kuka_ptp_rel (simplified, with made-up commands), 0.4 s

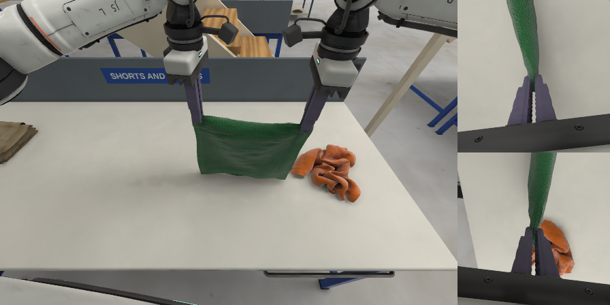R joints 109 25 -99 80 -73 91 -35, 518 -121 1065, 0 0 -100, 100 -2 0, 6. L joints 97 29 -82 82 -85 103 -37, 516 149 1064, -1 0 -100, -100 1 1, 6. Torso joints 395. Base. Head 9 49. Camera 147 12 1361, 65 10 -75, 15 -99 0

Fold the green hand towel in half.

R: PTP_REL {A1 4.49, A2 1.03, A3 0.78, A4 12.23, A5 3.74, A6 -0.71, A7 24.39}
R: GRIP(6.9)
L: PTP_REL {A1 3.30, A2 0.54, A3 -1.98, A4 -1.89, A5 1.34, A6 0.81, A7 -15.41}
L: GRIP(7.1)
